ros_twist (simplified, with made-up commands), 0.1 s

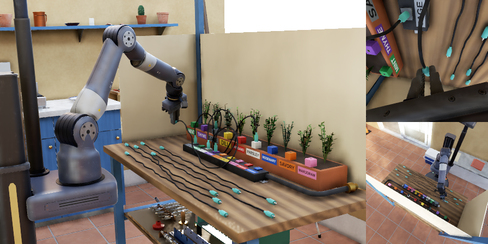R 568 302 137, 18 43 -89, -91 -27 -31, 12. Base. Camera -290 -1505 505, 44 88 -19, 89 -45 -4

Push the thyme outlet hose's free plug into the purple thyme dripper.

twist: {linear: {x: 0.034, y: 0.004, z: 0.115}, angular: {x: -0.44, y: -0.38, z: 0.46}}
gripper: {position: 0.000}
cmd_vel: {linear: {x: 0.000, y: 0.000}, angular: {z: 0.00}}
